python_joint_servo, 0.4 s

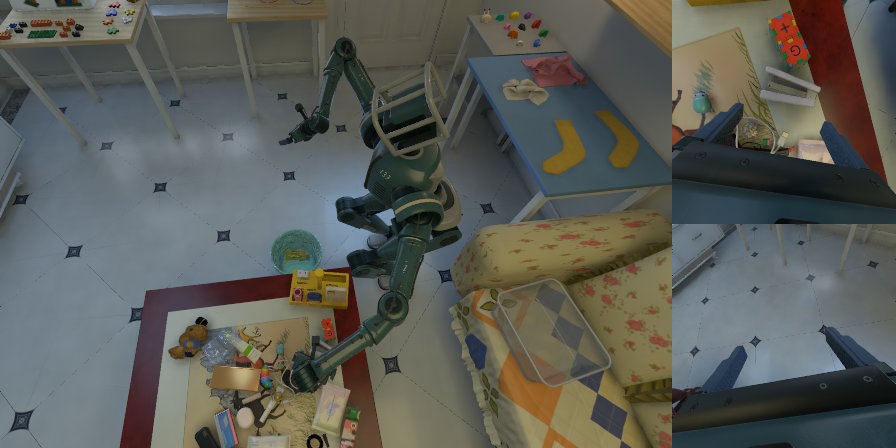R joints -30 130 34 138 68 -86 -58, 410 -332 748, 52 -53 -67, -71 -71 1, 110. L joints 81 63 -88 42 104 -100 -145, 441 560 589, -18 -29 -94, -83 56 -1, 108. Torso joints 66. Base. Camera 448 734 1738, -12 -51 -85, -98 19 3
right.servo_j([-0.518, 2.269, 0.592, 2.408, 1.188, -1.501, -1.017])
right.gripper.move(0.110)
left.servo_j([1.419, 1.097, -1.529, 0.734, 1.807, -1.739, -2.532])
left.gripper.move(0.108)
torso.move(0.066)
base.move(0.000, 0.000, 0.000)

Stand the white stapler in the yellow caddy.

left.servo_j([1.311, 1.179, -1.519, 0.927, 1.837, -1.628, -2.438])
